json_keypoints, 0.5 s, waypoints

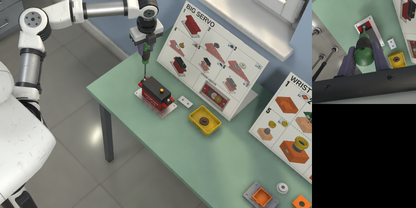R 797 18 262, 1 0 -100, 94 -34 1, 31. Camera 7 -647 1494, 43 33 -84, 66 -75 5
{"arm": {"points": [796.4, 17.1, 382.1, 773.5, 26.4, 261.9, 821.5, 8.7, 262.2]}}

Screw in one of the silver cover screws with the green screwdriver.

{"arm": {"points": [794.5, 16.2, 370.2, 774.8, 15.3, 250.0, 816.2, 18.5, 250.3]}}
